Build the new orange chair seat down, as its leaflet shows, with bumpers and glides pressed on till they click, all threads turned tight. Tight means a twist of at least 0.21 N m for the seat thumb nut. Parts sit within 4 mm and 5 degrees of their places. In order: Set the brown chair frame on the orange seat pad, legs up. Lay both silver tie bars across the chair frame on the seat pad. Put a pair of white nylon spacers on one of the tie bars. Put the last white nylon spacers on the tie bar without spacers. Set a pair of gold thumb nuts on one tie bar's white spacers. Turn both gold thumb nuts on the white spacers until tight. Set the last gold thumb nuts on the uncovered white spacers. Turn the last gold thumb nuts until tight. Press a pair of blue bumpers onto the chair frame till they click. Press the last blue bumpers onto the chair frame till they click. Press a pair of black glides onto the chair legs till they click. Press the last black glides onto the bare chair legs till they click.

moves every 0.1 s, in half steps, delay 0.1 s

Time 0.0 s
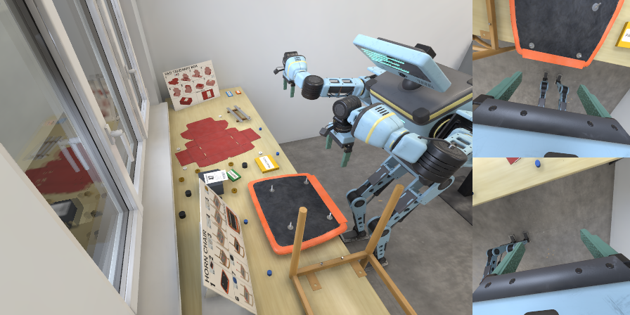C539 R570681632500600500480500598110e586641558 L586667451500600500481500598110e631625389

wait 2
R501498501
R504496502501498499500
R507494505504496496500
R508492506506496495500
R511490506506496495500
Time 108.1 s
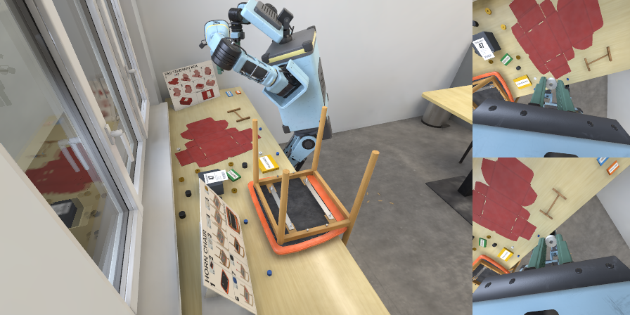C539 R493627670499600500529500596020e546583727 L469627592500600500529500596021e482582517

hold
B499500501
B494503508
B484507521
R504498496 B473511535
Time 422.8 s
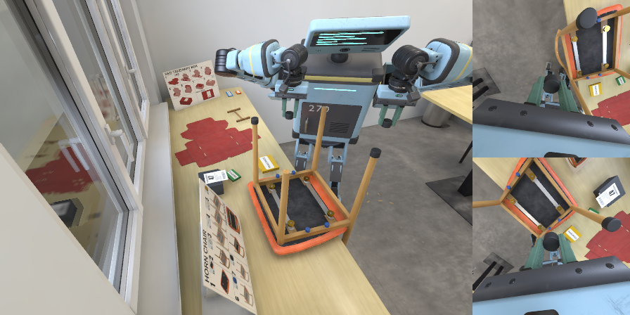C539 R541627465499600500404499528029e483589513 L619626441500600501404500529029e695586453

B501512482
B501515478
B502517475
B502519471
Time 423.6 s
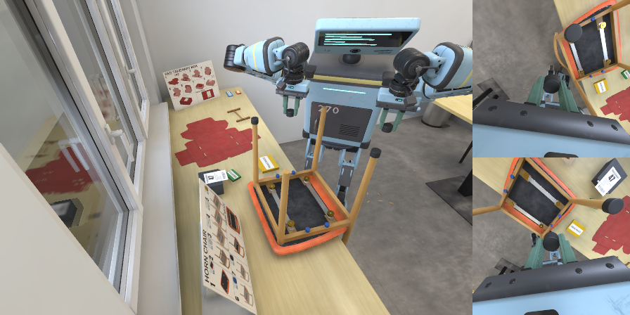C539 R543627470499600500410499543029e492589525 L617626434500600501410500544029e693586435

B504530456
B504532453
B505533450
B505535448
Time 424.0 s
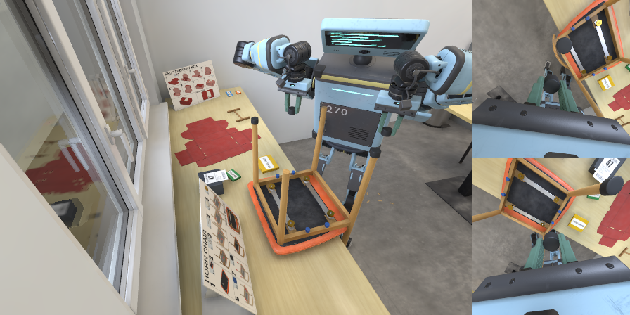C539 R545627474499600500417499555029e502589536 L613626428500600501417500556029e689586419

B505536446
B505537445
B505538444
B505538443
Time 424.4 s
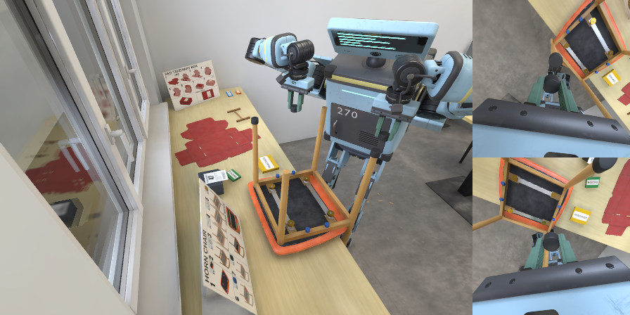C539 R548627478499600500427499568029e516589546 L608626421500600501428500569029e681586400

B506539442
B506539441
B506539441
B505539441
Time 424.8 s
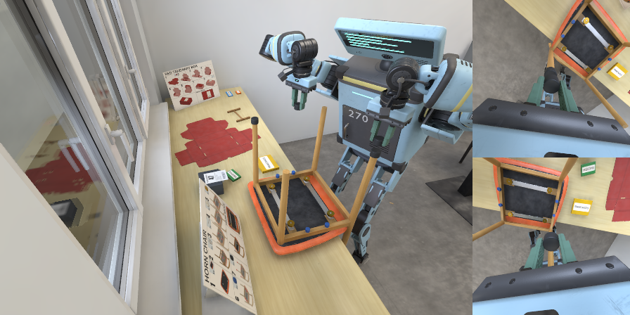C539 R552627482499600500440499580029e533589554 L601626415500600501441500581029e670586382

B505539442
B505539442
B505538443
B505537445
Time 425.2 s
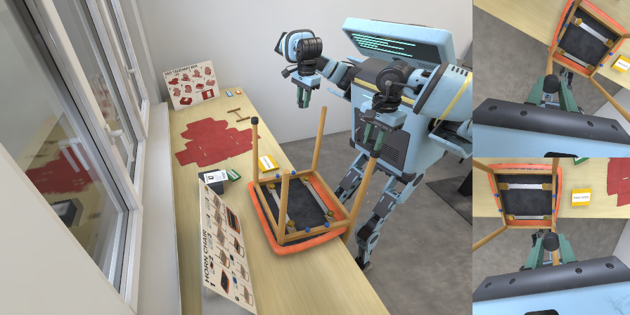C539 R558627485499600501456499590029e551589560 L594626411501600501456500590029e655586366

B505536446
B505535448
B505534450
B504533452
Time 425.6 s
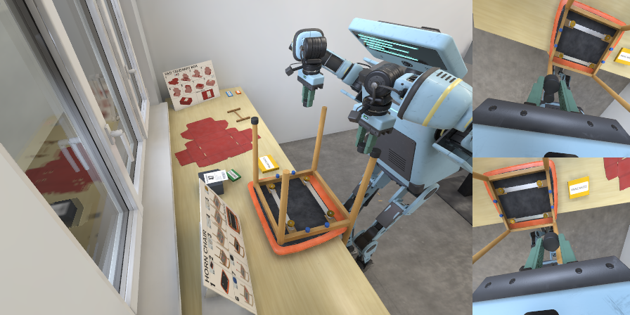C539 R562627487499600501471499596029e568589562 L586626408501600501471500596029e639586353

B504531454
B504528457
B503526460
B503525463
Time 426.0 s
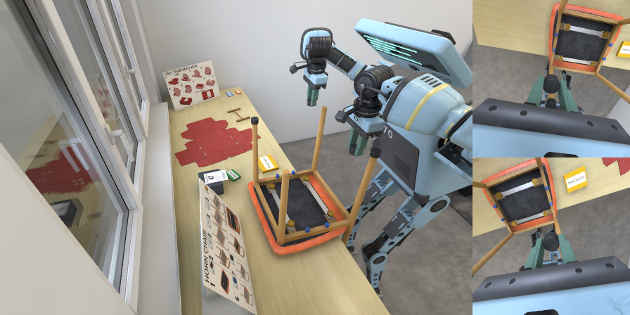C539 R567627488499600501484499599029e583589561 L579626406501600501485500599029e624586345

B503523466
B502520470
B502517474
B502515477
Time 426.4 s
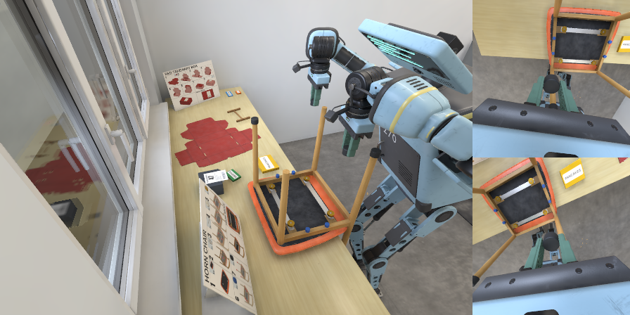C539 R570627488500600501494499600029e594589559 L574626406501600501495500600029e612586340

B501513481
B501510485
B501508489
B500505493
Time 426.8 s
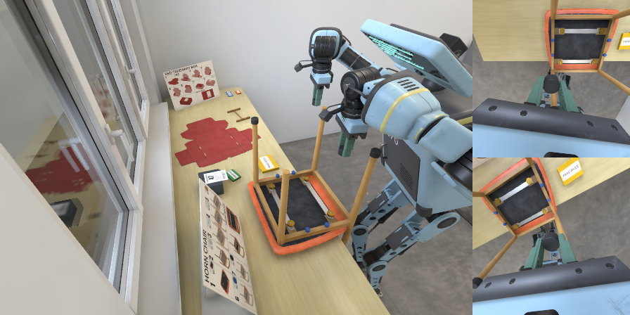C539 R571627488500600501500499600029e600589558 L571626406501600500500500600029e605586338

hold
hold
hold
hold
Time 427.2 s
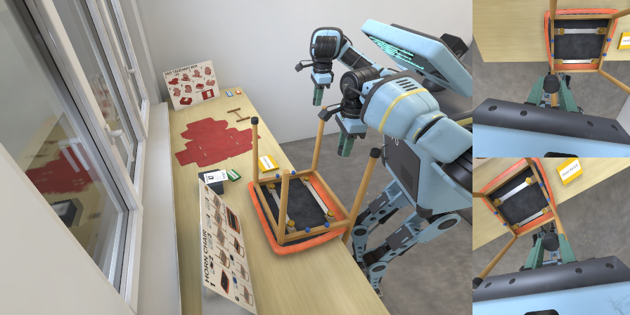C539 R572627488500600501500499600029e602589557 L571626406501600500501500600029e603586338

hold
hold
hold
hold
R504500504 L479500497
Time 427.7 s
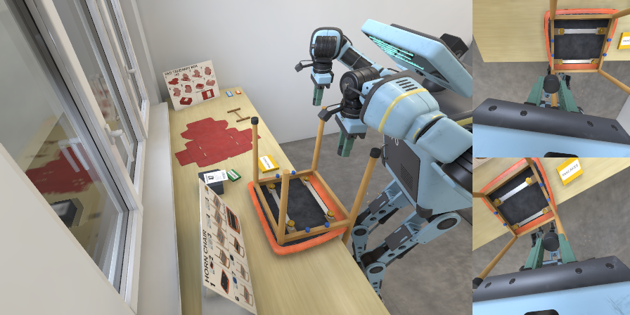C539 R572627488500600501500499600029e602589557 L571626406501600500501500600029e603586338

R508498509 L455498492
R511496512 L431498489
R513496512 L413498486
R516496515499500499500 L403498484499500501500e474504534
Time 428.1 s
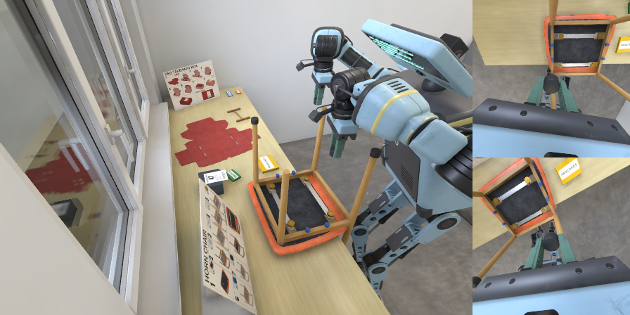C539 R573627490500600501500499600029e603589559 L562626405501600501501499600029e601587340

R519496518 L402498483
R519496518 L402496485
R517500517 L402498485499500501500
R511504512499502499500 L406498484
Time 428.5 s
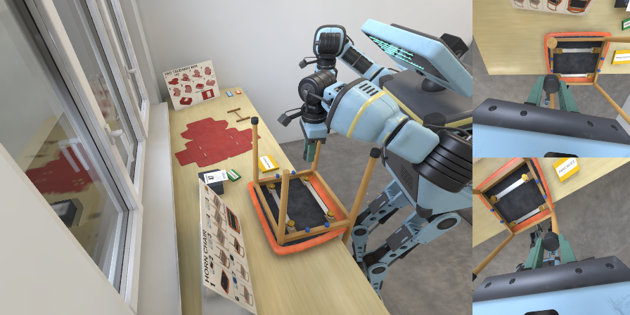C539 R577626494500600500500500600029e606590563 L541625401501600500501500600029e594589348

R507508507 L416500486
R503510503500500500500 L444508491
R501508501 L469516495e490502519
L487512498e498498507
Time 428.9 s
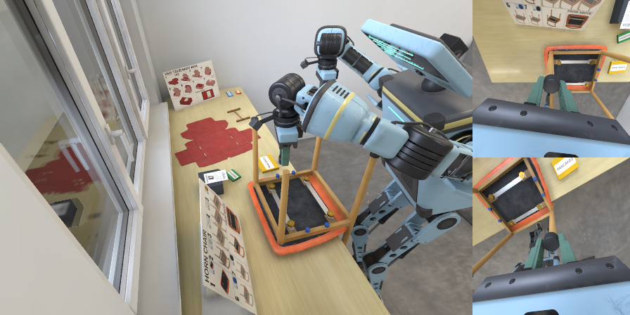C539 R579627495500600500501500600029e607591565 L524625398501600500501500600029e587592360

Le500498503
R500500500
hold
hold
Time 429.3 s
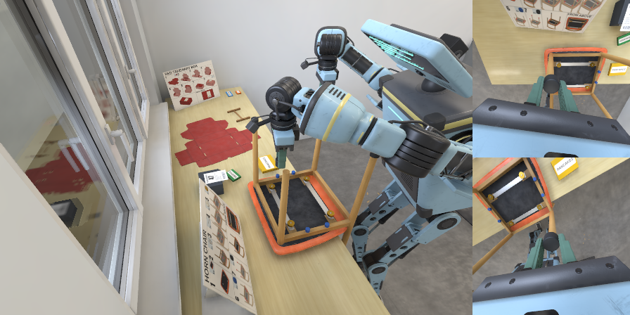C539 R579628495500600500501500600029e607592565 L522627398501600500501500600029e587592361

hold
R513508499 L514508501
R523516499 L525514502
R523518499 L524516500
R514518498 L517518498
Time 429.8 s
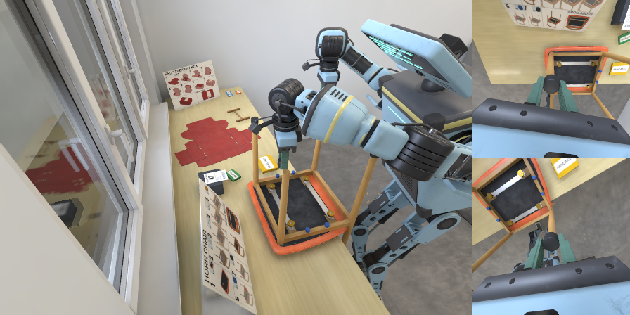C539 R581630495500600500501500600029e608592566 L525629398500600499501501600029e588592358

R506518500 L507520499
R500516500 L500518500
R500514500 L499514501
R500514500 L500514500
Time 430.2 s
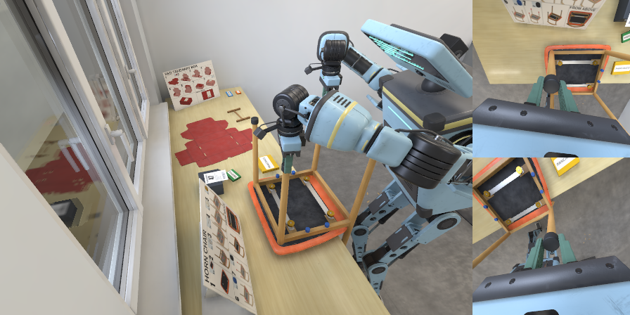C539 R583633495500600500501500600029e608594567 L527633398501600500501500600029e588594354

R500512500 L501512499
R500510500 L500510500
L500506500
R500502500
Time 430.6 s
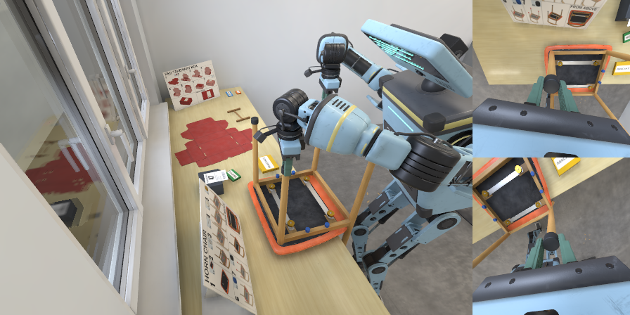C539 R583636495500600500501500600029e608595568 L527635398501600500501500600029e588595354

hold
hold
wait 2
L500500503
hold
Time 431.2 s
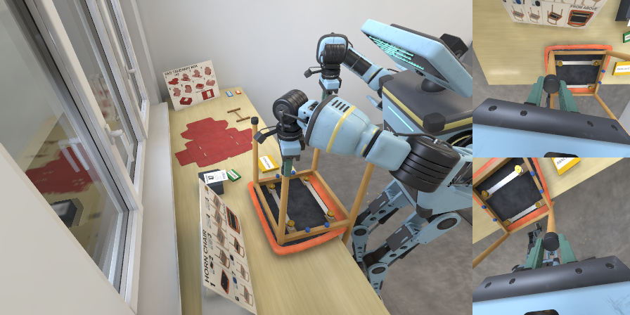C539 R583636495500600500501500600029e608595568 L527635398501600500501500600029e588595353

hold
hold
R500508500 L500508500
R500516500 L500516500
R500518500 L501520501
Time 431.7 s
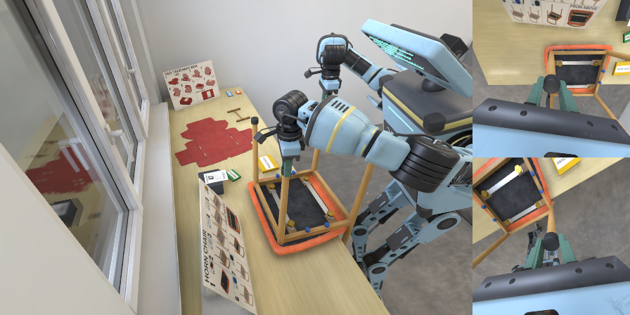C539 R583637495500600500501500600029e608595568 L527637398501600500501500600029e588595354

R499518499e501500501 L500518503
R499522499 L500524503
R499526499 L500528503
R497526497 L500528506
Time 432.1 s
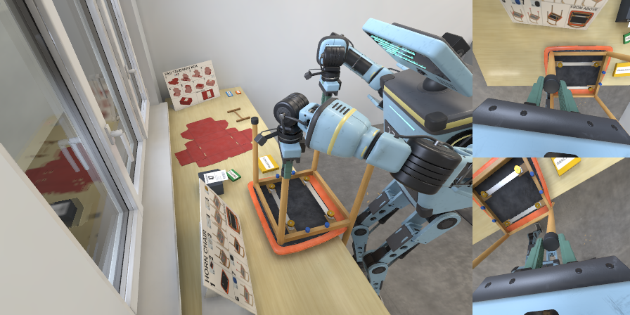C539 R583638495499600500501500600029e608595568 L527638398499600500501500600029e588596353

hold
hold
R499518496 L500518506
R500508497 L500510506
R500500497 L500502506
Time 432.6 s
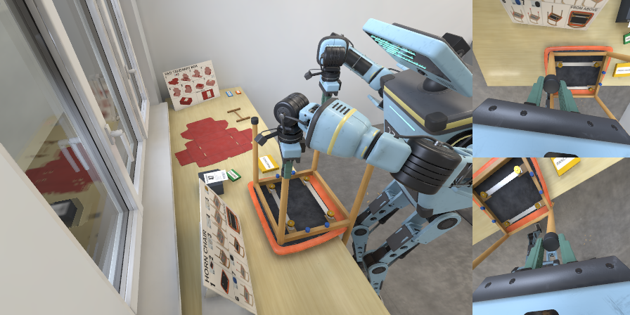C539 R583639495499600500501500600029e608595568 L527638398499600499501501600029e588596353

R500494497 L501496504
L501494504
hold
hold
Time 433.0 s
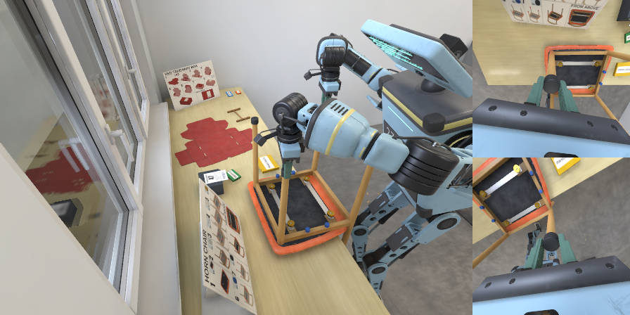C539 R583639495500600500501500600029e608596568 L527638398501600499501501600029e588596353

R500494497499500501515 L500494506500500500515
hold
R499494499
hold
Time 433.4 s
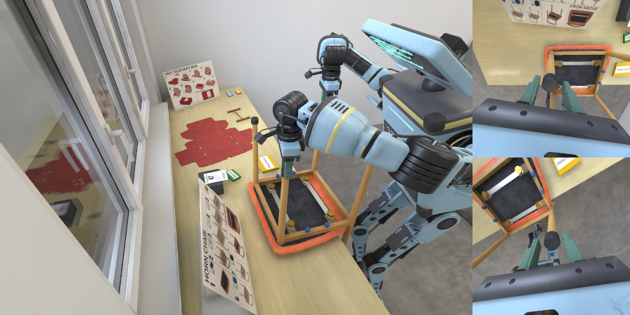C539 R583637495499600500501500600044e608595568 L527636399500600500501500600044e588596353

hold
hold
hold
hold
R500490500 L500478500
